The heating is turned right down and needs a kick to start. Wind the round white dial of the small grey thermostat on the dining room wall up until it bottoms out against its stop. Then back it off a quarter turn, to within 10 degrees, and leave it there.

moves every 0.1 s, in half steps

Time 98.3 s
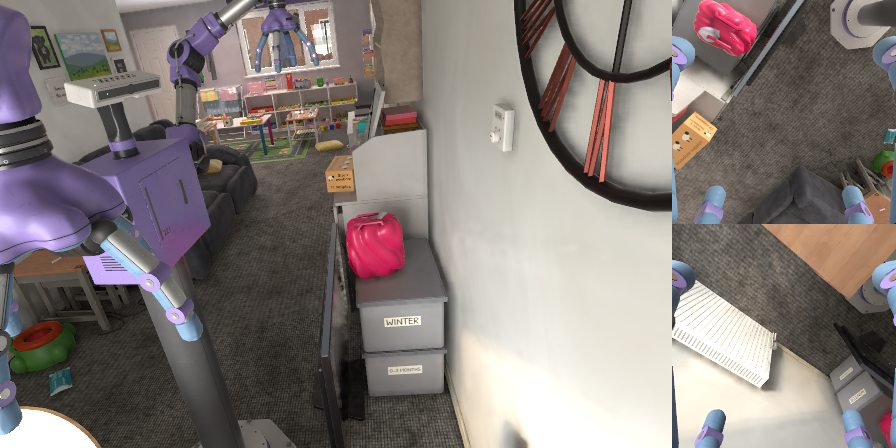C526 R430563333500600500515500599196t500390679i609500679m500609679r391500679 L452525640500600500485500401195t500610679i610500679m500390679r390500679

Rt500501500i499500500m500499500r501500500
R507502502501498497500t500512500i488500500m500488500r512500500
R519506504503496490500
R540512508504492483500t500510500i489500500m500489500r511500500
R561516513507490474500t500506499i490500499m500490499r510500499
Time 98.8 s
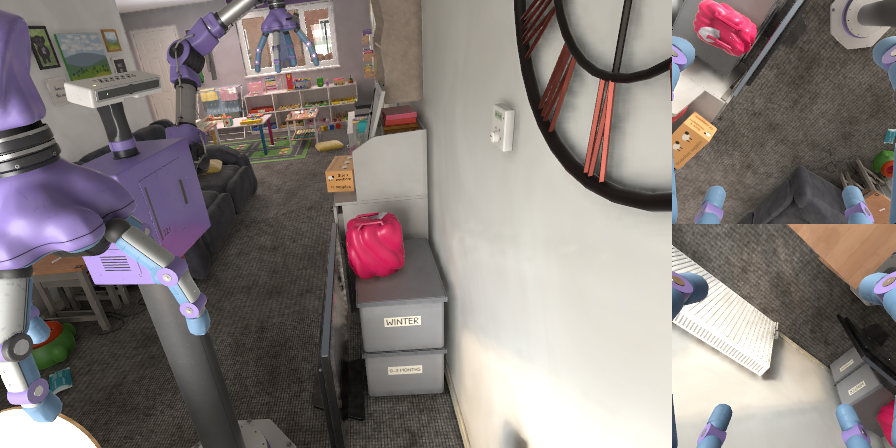C526 R435564334506600502511497599176t500402679i597500679m500597679r403500679 L452525640500600500485500401195t500610679i610500679m500390679r390500679

R577520516509488467500t500505500i489500500m500489500r511500500
R582522518509486462500t500505500i489500500m500489500r511500500
R584524519511486462500t500507500i488500500m500488500r512500500
R585522521511486462500t500508500i489500500m500489500r511500500
R583522520511486462500t500509500i489500500m500489500r511500500
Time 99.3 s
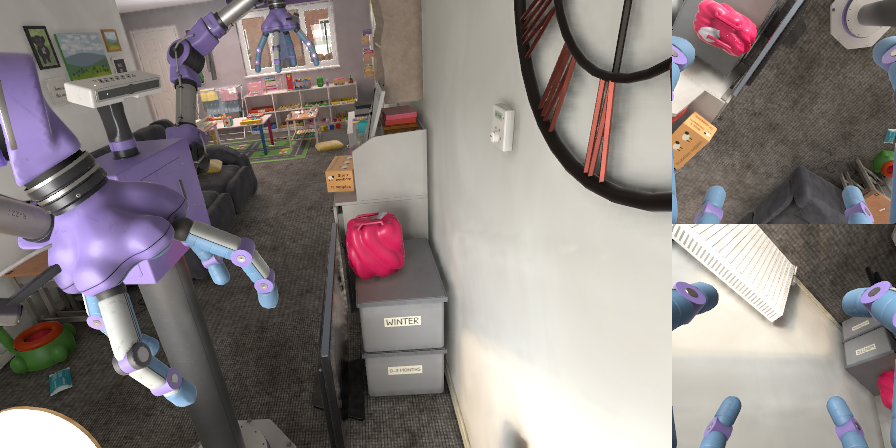C526 R459570340537592514495487599146t500413679i579500679m500579679r421500679 L452525641500600500485500401195t500610679i610500679m500390679r390500679

R581524521510486460500t500509500i488500500m500488500r512500500
R579524523510488460500t500509500i488500500m500488500r512500500
R579524523510488460500t500509500i488500500m500488500r512500500
R576524526508488460500t500509500i488500500m500488500r512500500
R573524528508490460500t500509500i488500500m500488500r512500500
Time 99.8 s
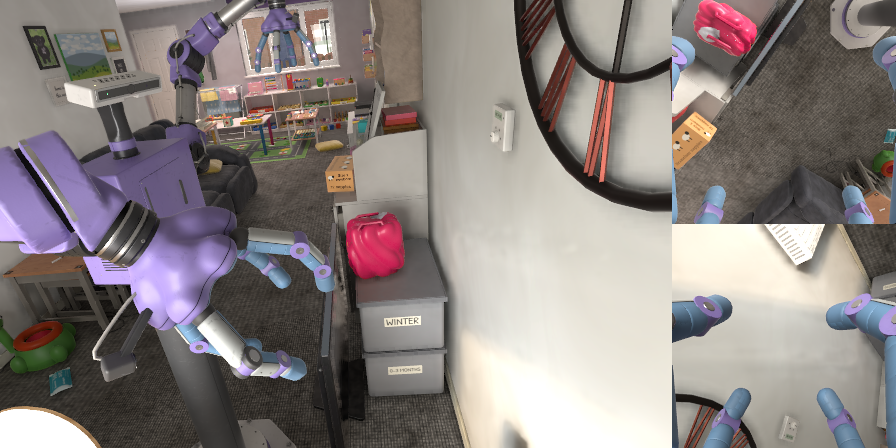C526 R480575347562574527479483596115t500427679i562500679m500562679r438500679 L452525640500600500485500401195t500610679i610500679m500390679r390500679

R569526529508490459500t500511500i488500500m500488500r512500500
R567526530508490459500t500512500i488500500m500488500r512500500
R562526534508492459500t500512500i488500500m500488500r512500500
R557524536508494459500t500512500i494500500m500494500r506500500
R549524539508496459500t500512500i495500500m500495500r505500500
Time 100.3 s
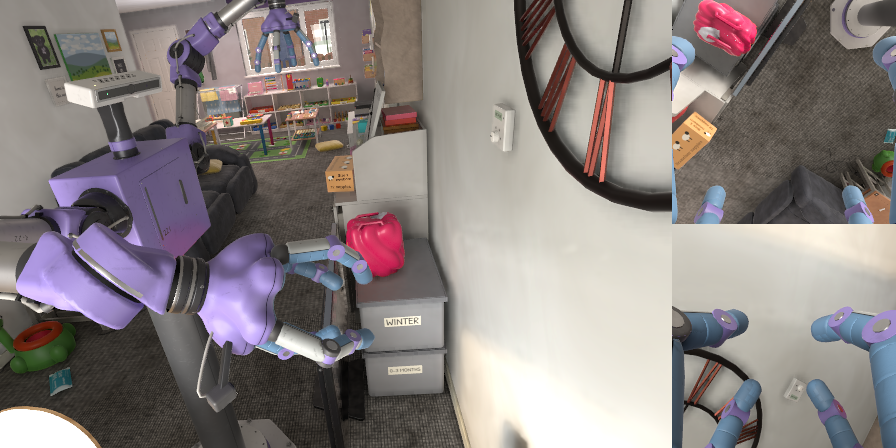C526 R495580355580549535467486593084t500443679i547500679m500547679r453500679 L452525641500600500485500401195t500610679i610500679m500390679r390500679

R546524542506498459500t500512500
R539524547504500460500t500506498i487500496m500487496r513500496
R531524548502504461500t500504500i499500500m500499500r501500500
R523522549501508463500
R516518554499512464500
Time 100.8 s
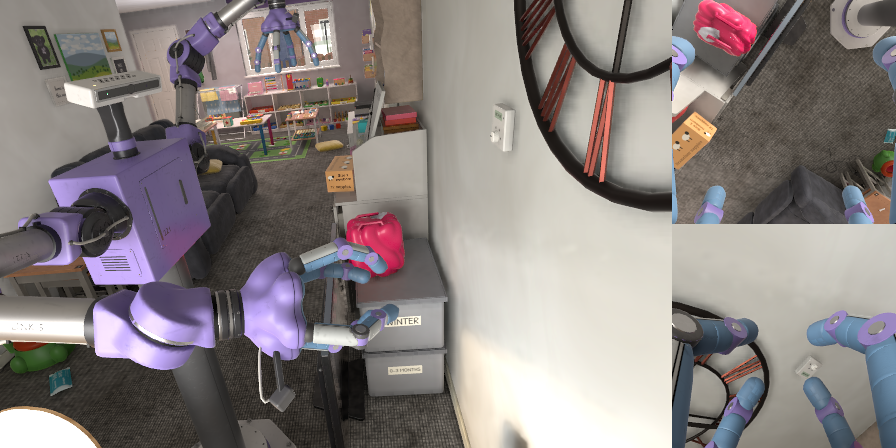C526 R505585366592519535465495594068t500454679i542500678m500542678r458500678 L452525640500600500485500401195t500610679i610500679m500390679r390500679

R512514553499512468500
R507508540500510478500
R504504526499508487500
R502500523498506490500
R502500521498504490500
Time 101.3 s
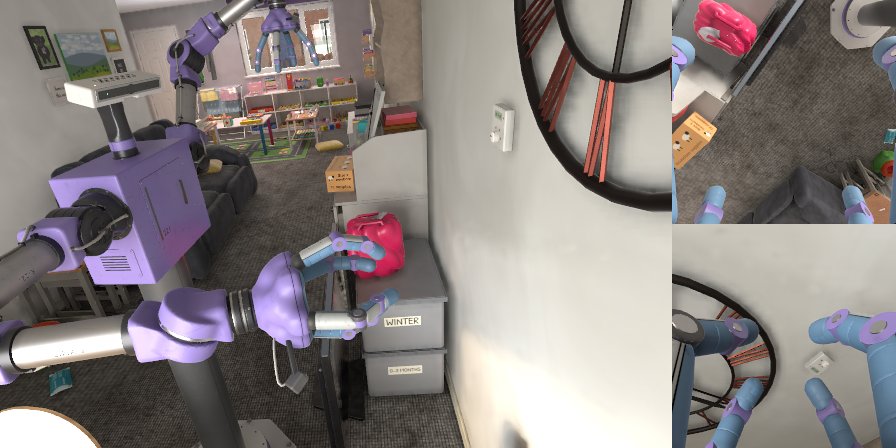C526 R507586376596502527473503596070t500455679i544500679m500544679r456500679 L452525641500600500485500401195t500610679i610500679m500390679r390500679

R501504519498504490500
R500506517499506492500
R501506519499506492500
R501504525496508491500
R501502536495512487500
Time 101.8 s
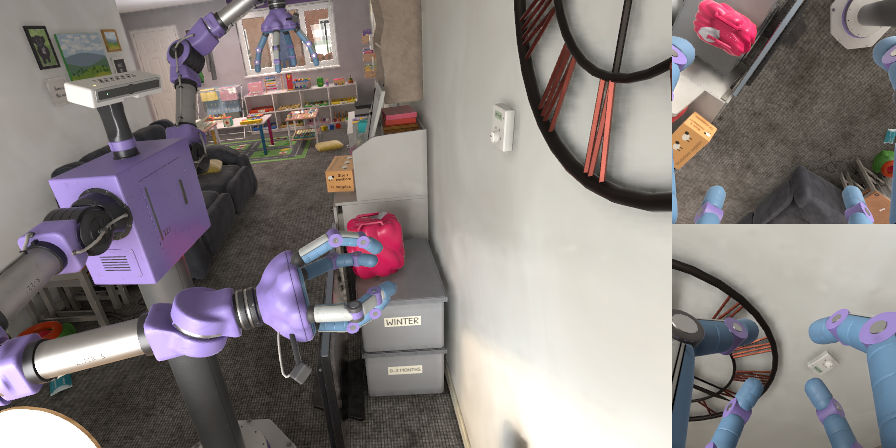C526 R507587381598494521480507598070t500455679i544500679m500544679r456500679 L452525640500600500485500401195t500610679i610500679m500390679r390500679

R504500544494514485500
R507498547494514485500
R515498550494512490500
R516498560492510490500
R520496574488508492500
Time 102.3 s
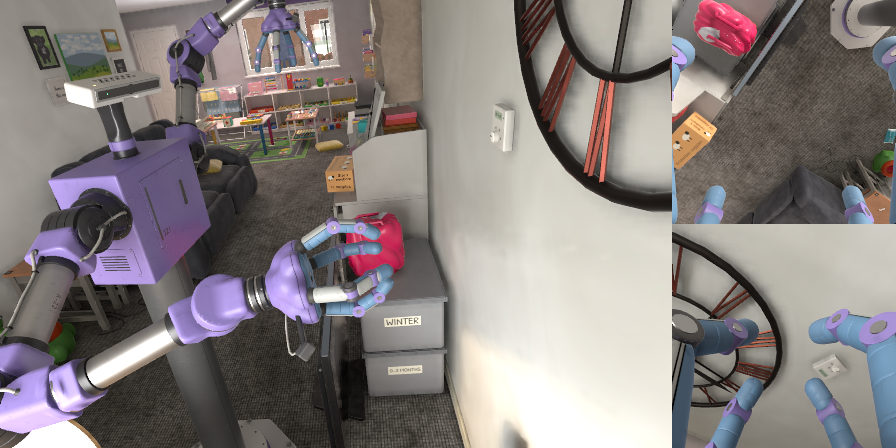C526 R509586392598485511491513599070t500455679i544500679m500544679r456500679 L452525640500600500485500401195t500610679i610500679m500390679r390500679

R524492574489508494500
R525490565490506495500
R527490560489504498500
R532488561487502499500
R536486566487500499500
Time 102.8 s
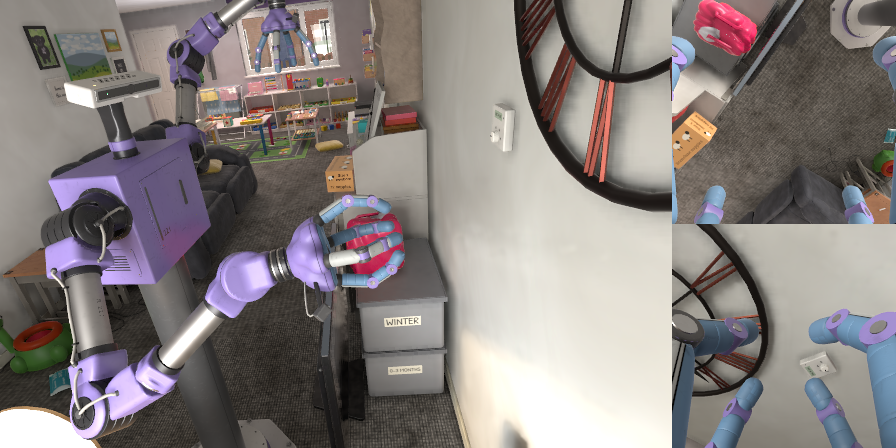C526 R515583407598483509495523597070t500455679i544500679m500544679r456500679 L452525640500600500485500401195t500610679i610500679m500390679r390500679

R541486568485498501500
R547484572484498502500
R553482576482498503500
R559480582482496503500
R564480585480496503500
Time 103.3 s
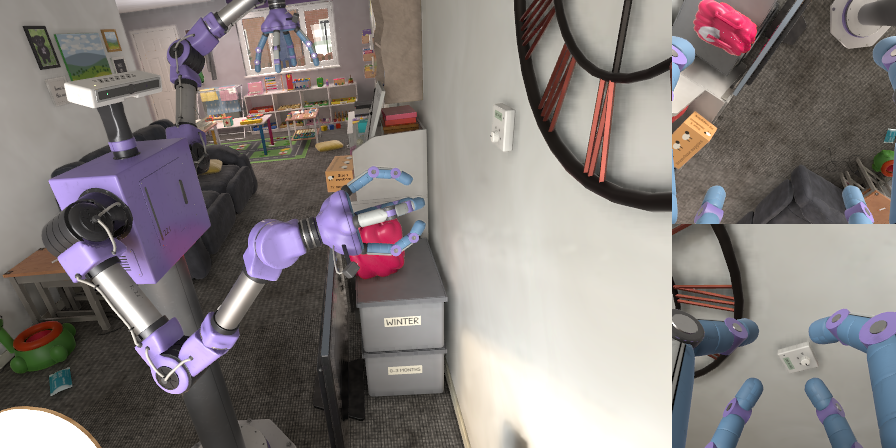C526 R529579429598486514493539592070t500455679i544500679m500544679r456500679 L452525640500600500485500401195t500610679i610500679m500390679r390500679

R568478588481496505500
R571478591479496506500
R572478588479496506500
R571478586479498506500
R571480584481498505500
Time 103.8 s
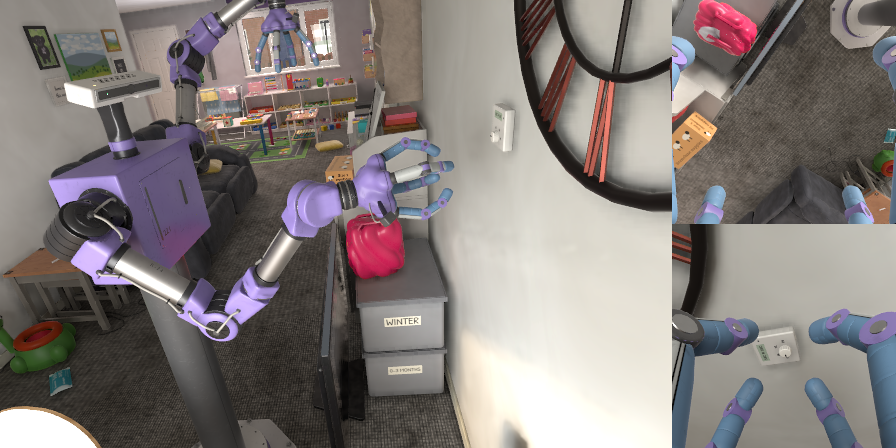C526 R546574450598493518488554583070t500455679i544500679m500544679r456500679 L452525640500600500485500401195t500610679i610500679m500390679r390500679

R569480581482498505500
R566482571483498506500
R561484564483500506500
R556486556484500504500
R548490548488500502500
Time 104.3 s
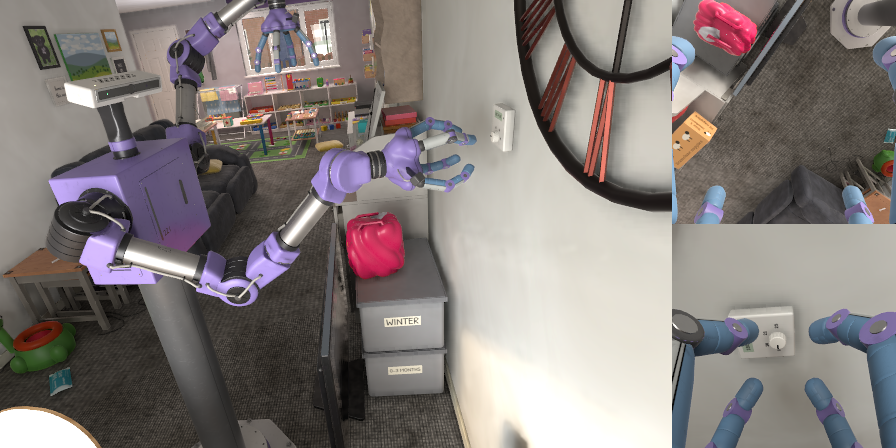C526 R564569470598501521484567573070t500455679i544500679m500544679r456500679 L452525641500600500485500401195t500610679i610500679m500390679r390500679

R540492536491500504500
R532494527493500503500
R522496517494500502500
R512498510
hold
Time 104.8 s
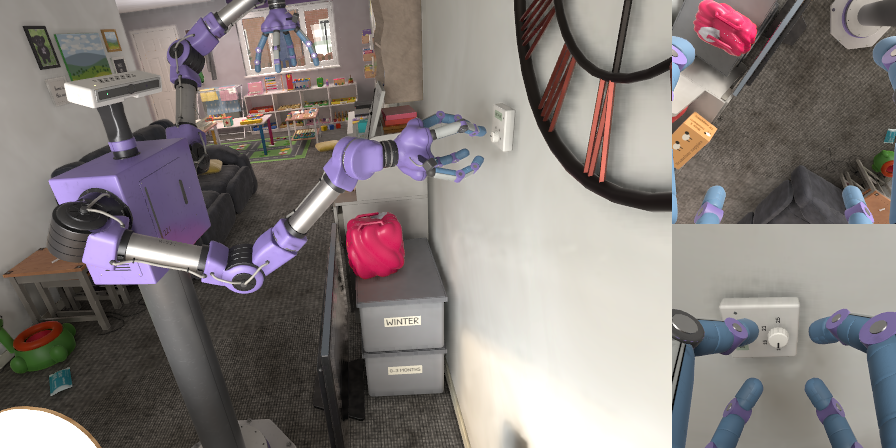C526 R570568476598504521482570569070t500455679i544500679m500544679r456500679 L452525640500600500485500401195t500610679i610500679m500390679r390500679

R502500499
hold
hold
R505498502500502500500t500503500i497500500m500497500r503500500
R510498505t500505500i495500500m500495500r505500500
R521496509499504498500t500505500i494500500m500494500r506500500
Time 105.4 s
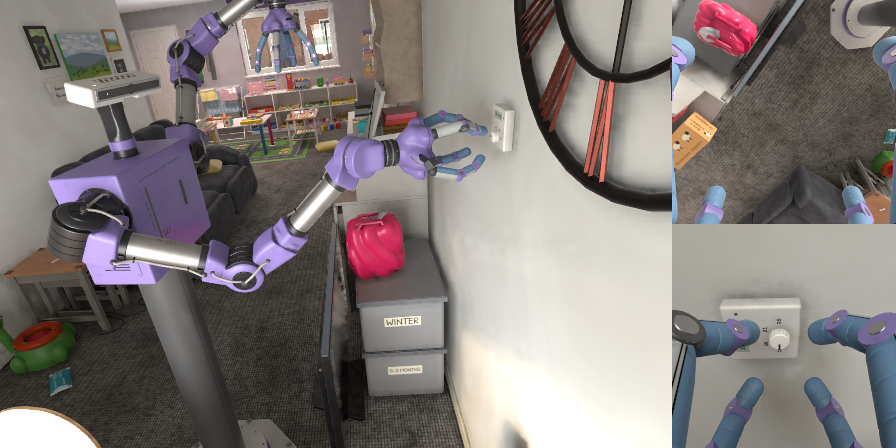C526 R571567477598504520483570569065t500457679i542500679m500542679r458500679 L452525641500600500485500401195t500610679i610500679m500390679r390500679

R528496513499506498500t500505500i494500500m500494500r506500500
R532496516499508498500t500505500i494500500m500494500r506500500
R531496514499508498500t500505500i494500500m500494500r506500500
R527498509500506500500t500505500i494500500m500494500r506500500
R524498506502506499500t500505500i494500500m500494500r506500500
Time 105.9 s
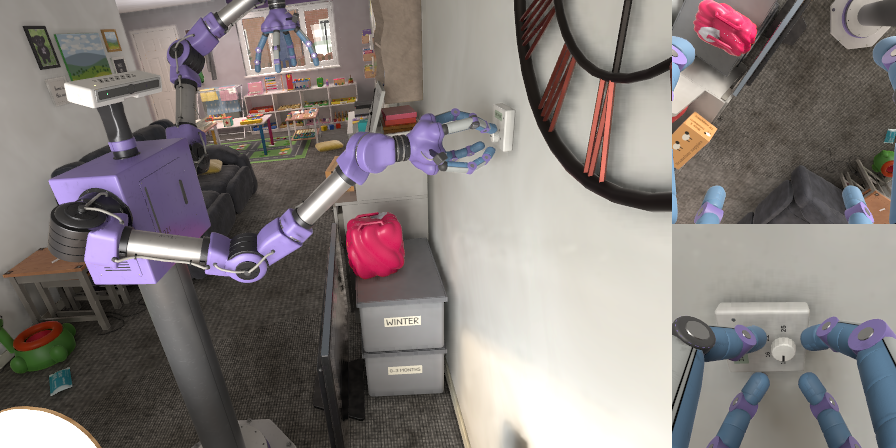C526 R578566479599503515487571570051t500465679i535500679m500534679r465500679 L452525641500600500485500401195t500610679i610500679m500390679r390500679

R519500504t500505500i494500500m500494500r506500500
R514500503499504498500t500505500i494500500m500494500r506500500
R510500498t500505500i494500500m500494500r506500500
R509502501500502500500t500504500i494500499m500494499r506500499
Rt500504501i494500500m500494500r506500500
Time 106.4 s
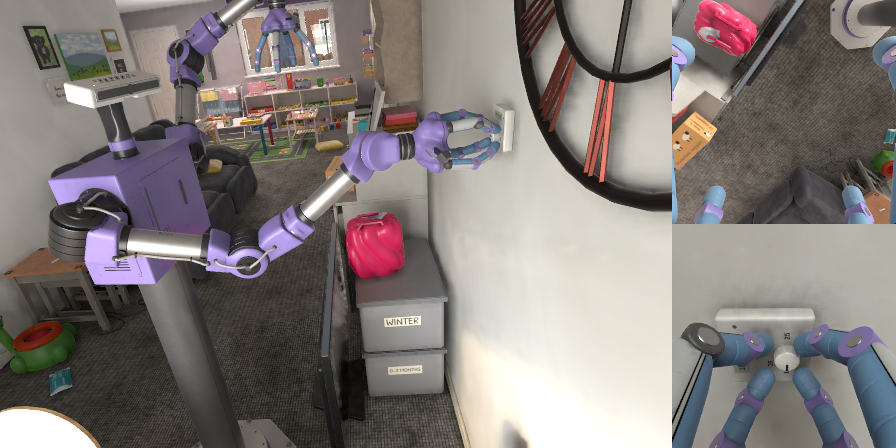C526 R582566480599502511491571570032t500474678i525500679m500525679r475500679 L452525640500600500485500401195t500610679i610500679m500390679r390500679

Rt500503501i495500500m500494500r506500500
Rt500503501i495500500m500495500r505500500
Rt500504501i499500500m500499500r506500500
Rt500504501m500500499r506500500
Rt500504501r506500500
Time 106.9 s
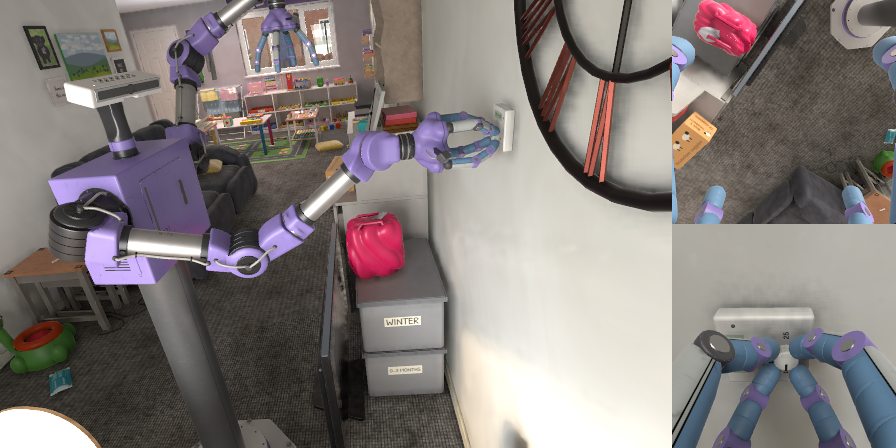C526 R582566480599502511491571570021t500482679i521500679m500522680r482500680 L452525640500600500485500401195t500610679i610500679m500390679r390500679

Rt500505500r501500499
Rt500501498i494500497m500493497r506500496
Rt500503497i489500495m500488495r510500494
Rt500506496i486500493m500485493r515499492
Rm500487494r514500493
Ri488501494m500489494
hold
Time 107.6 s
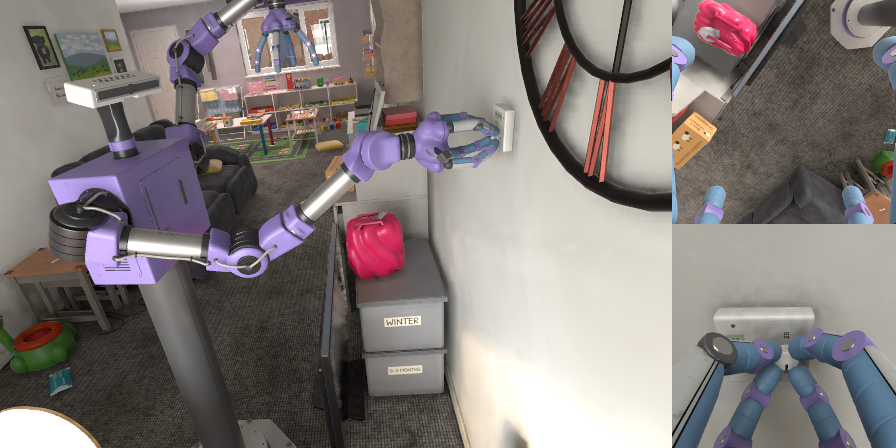C526 R582566480599502511491571570017t500483678i520499678m500520679r483500679 L452525640500600500485500401195t500610679i610500679m500390679r390500679

R504504500507500502500
R504504500519500504500
R504504500538500505500
R504504500559500508500
R504504500574502508500
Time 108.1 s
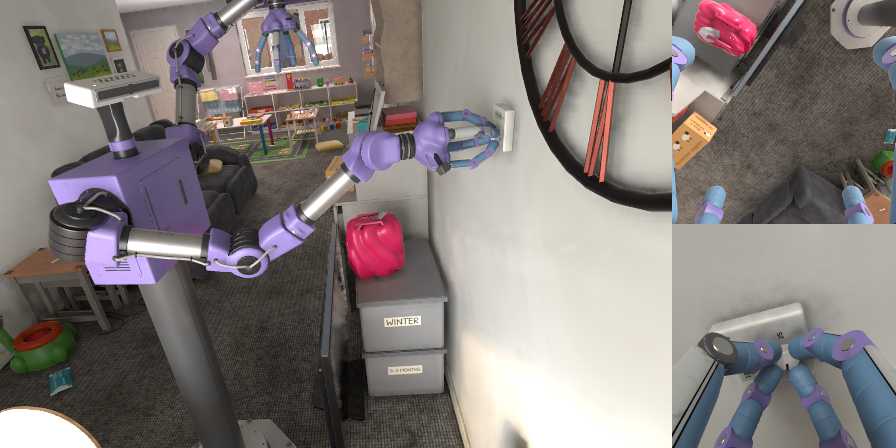C526 R582566480599502511489545589017t500484678i521499679m501520678r484500679 L452525640500600500485500401195t500610679i610500679m500390679r390500679

R504504500581502510500
R504504500583502511500
R504504500583500511500
R505504502583500511500i487503494m498489495r512499494
R505504502585500510500
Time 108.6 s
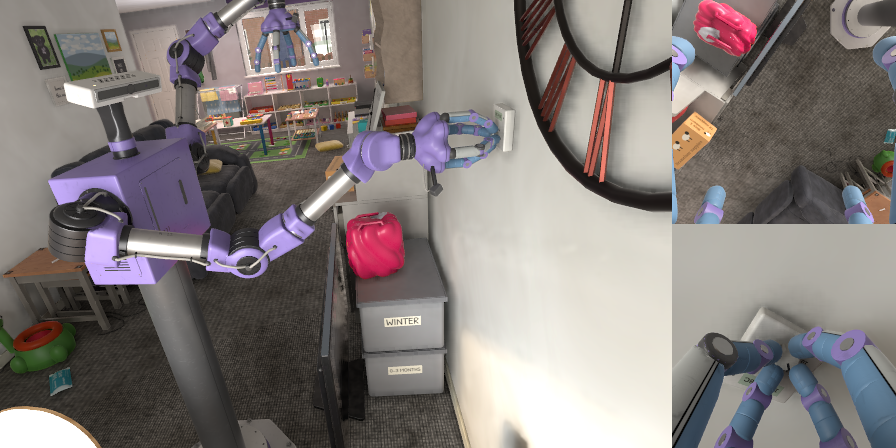C526 R582566479599502511490473596016t500484678i521498679m502519678r485501679 L452525640500600500485500401195t500610679i610500679m500390679r390500679

R505504502585502510500i485504492m497489495r511498494
R506504504585502510500
R504502505585500510500
R506502504585500510500
R506500504583500511500t501508496m498491496
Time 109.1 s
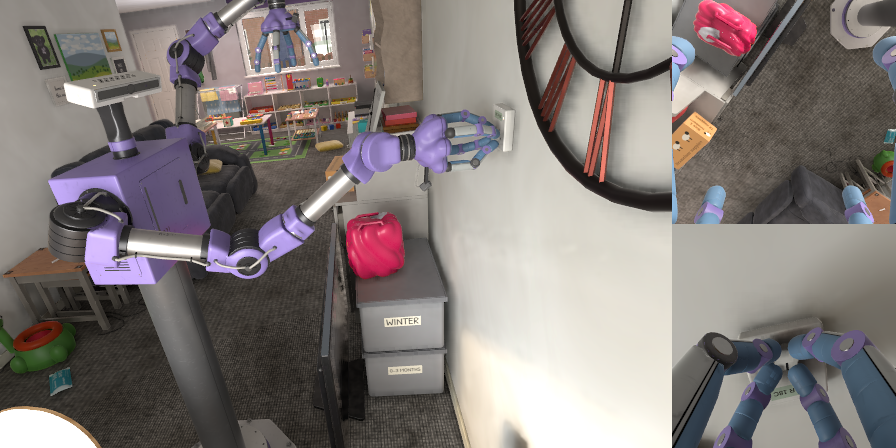C526 R582566479599502511495418558017t500483679i520499679m501519678r484500679 L452525640500600500485500401195t500610679i610500679m500390679r390500679

R506500504583500511500
R506500504585502510500
R506500504585502510500
R506500504585500510500t501509495i487504493m498493497r510500495
R506498504585500508500
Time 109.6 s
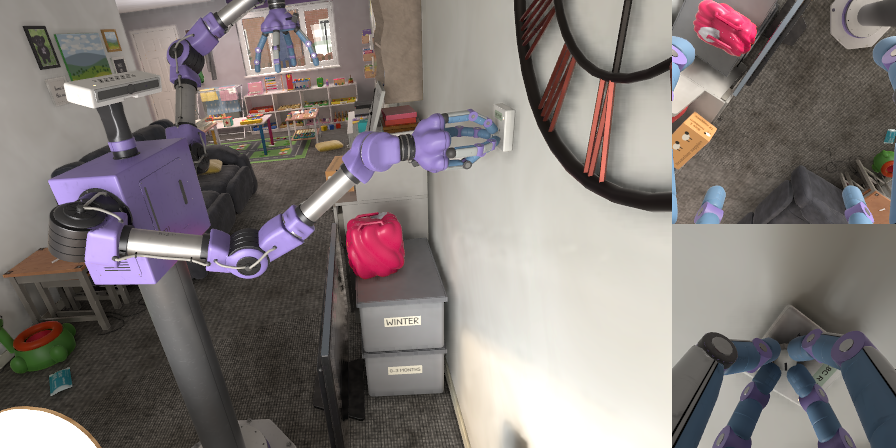C526 R582567479599502511504402480017t500482679i519499678m500518678r484498679 L452525640500600500485500401195t500610679i610500679m500390679r390500679

R506498504583502509500t501510494i488503494
R506498504583502509500
R507498502578500509500t501510494i489501494r512501494
R507498502569500508500
R507498502554500507500
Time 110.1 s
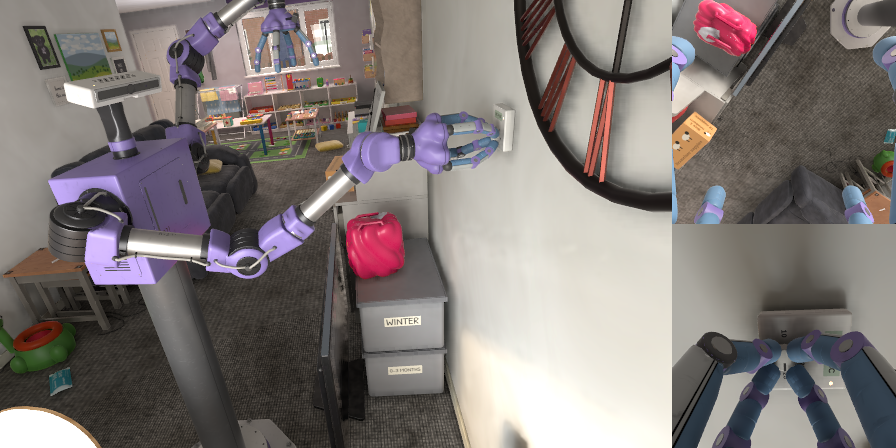C526 R582567480599502511510436424015t500483678i518499678m499518678r483499679 L452525640500600500485500401195t500610679i610500679m500390679r390500679

R507498502538500505500
R507498502522500502500
hold
Rt501504498i494504497m498497499r509498496
hold
hold
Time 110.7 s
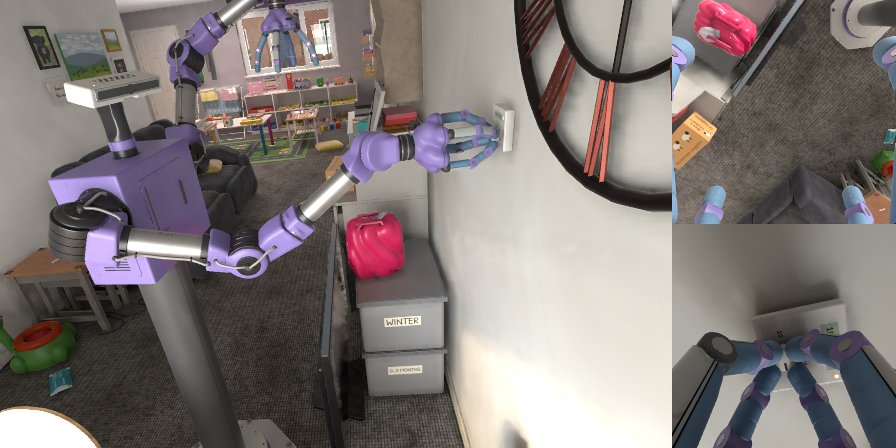C526 R582567480599502511511447416014t500485677i518498677m500518678r482500680 L452525640500600500485500401195t500610679i610500679m500390679r390500679

R509498501489500498500i495504498r511498495
R508498499475498497500
R506498500455498494500
R509498501438498494500
R509498501426498492500
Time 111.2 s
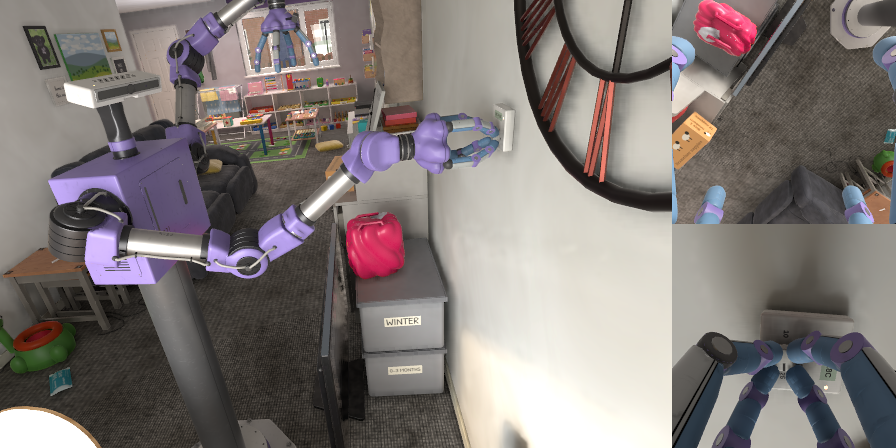C526 R582566480599503511509424435014t500485677i517500677m498518678r482498680 L452525640500600500485500401195t500610679i610500679m500390679r390500679

R509498501424498491500t500503499r510501495
R509498501421498489500
R509498501421498489500r511502495
R509498501424498491500i497500499
R509498501426498490500
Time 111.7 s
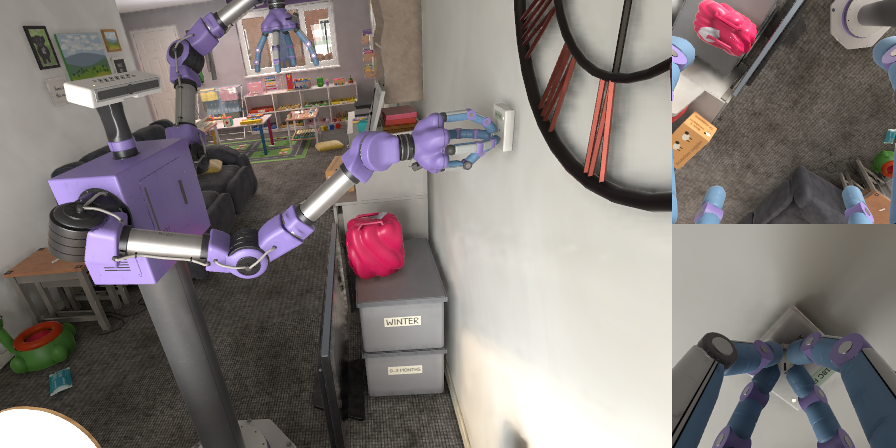C526 R581566480599503511502400504015t500485677i517501677m499519678r482499680 L452525640500600500485500401195t500610679i610500679m500390679r390500679

R509498501428498491500
R509498501433498492500
R509498501437498492500i497499498m500495498r511502494
R510498503441498492500
R510498503448498494500
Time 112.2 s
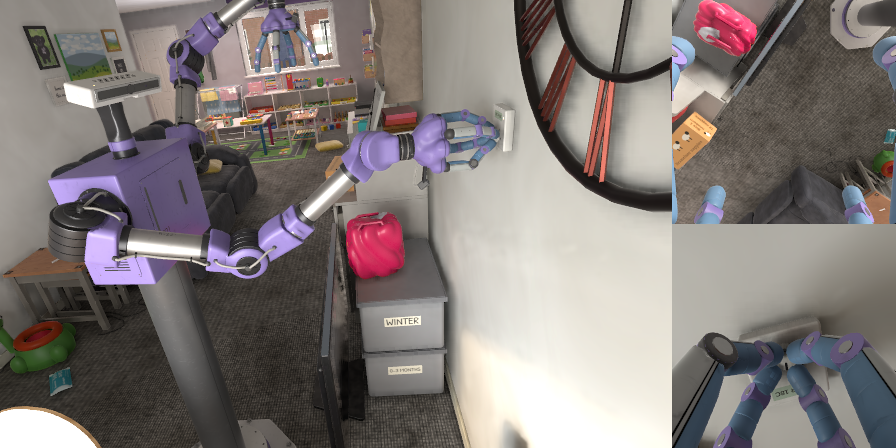C526 R581566480599503511496416554014t500486677i517500677m499519679r483500679 L452525640500600500485500401195t500610679i610500679m500390679r390500679

R510500503455498494500
R510500503464498495500t500501500r512501494
R510500503473498495500
R510500503481498496500
R510500503488500496500
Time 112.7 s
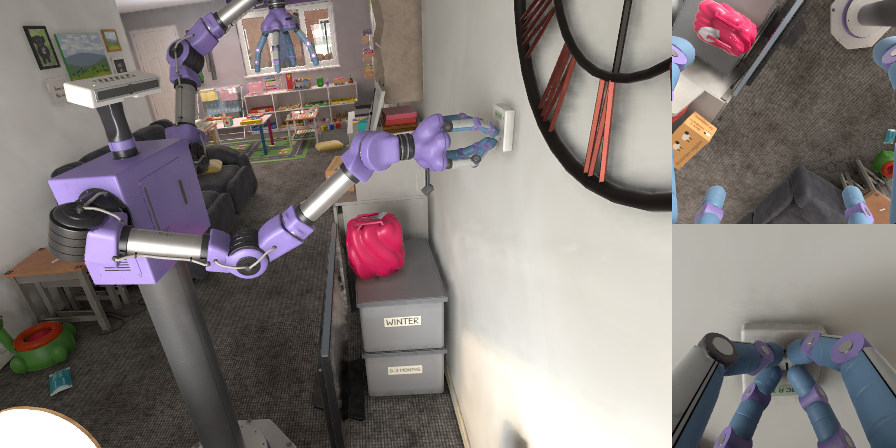C526 R581566479599503511493435576014t500486676i517500677m499519679r483500679 L452525640500600500485500401195t500610679i610500679m500390679r390500679

R510500503493500498500i498499499m498494497r512501493
hold
hold
hold
R510500503504498499500
R510500503511500500500
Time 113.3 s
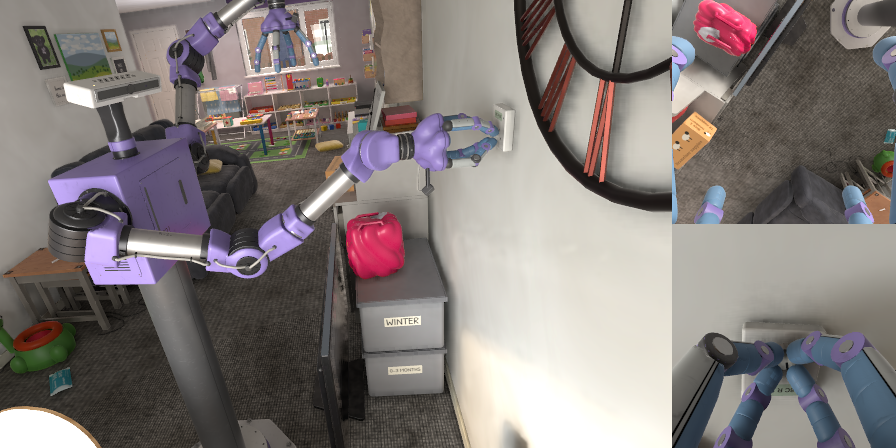C526 R581566479599503511493437578013t500486676i517500677m499519679r483501679 L452525640500600500485500401195t500610679i610500679m500390679r390500679

R510500503518500502500
R510500505522500502500
R510500503524500501500t499500500i498500500m499495497r513500493
R510500505524500501500
R510500505522500500500
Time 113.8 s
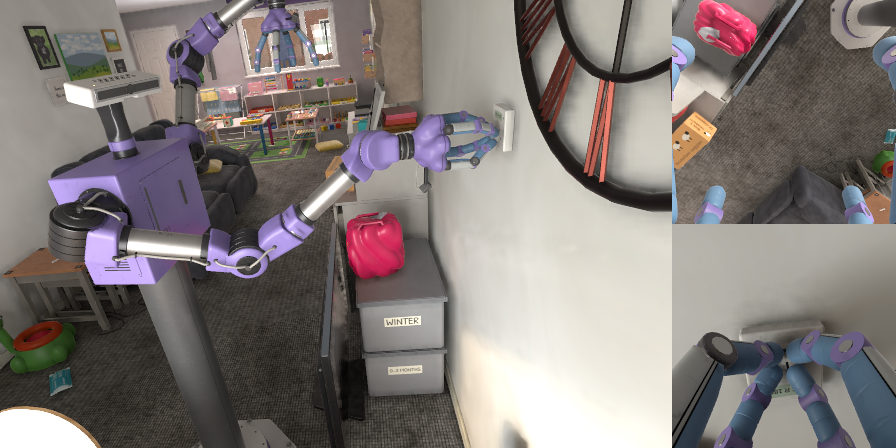C526 R581566479599503511495425566013t500485676i517499677m499518678r484501679 L452525640500600500485500401195t500610679i610500679m500390679r390500679

R510500503520500501500
R510502503517500500500
R510500503515500501500
R510500503513500499500
R510500503509498501500
